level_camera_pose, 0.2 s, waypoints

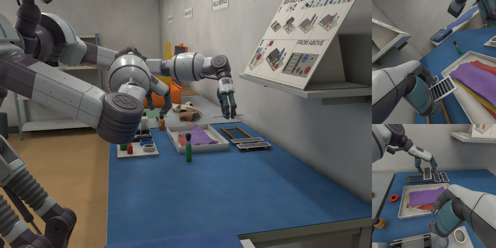R -127 291 1434, -9 90 43, 95 20 -24, 27, tips 21 34 153, 29 82 154, 6 82 154. L 178 338 1493, 8 98 -15, -13 16 98, 48, tips 22 -24 153, 30 -92 154, 6 -92 155. Base. Camera 455, 0 25 97, 100 2 0
R468573609491590543595520476027t500500500i500500500m500500500 L544585623508598485487516598048t500500500i500500500m500500500 B500500500

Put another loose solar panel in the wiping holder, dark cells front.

R472570607490586550591529470028 L542582622510598482488520597033t500494499i500503500m500503499
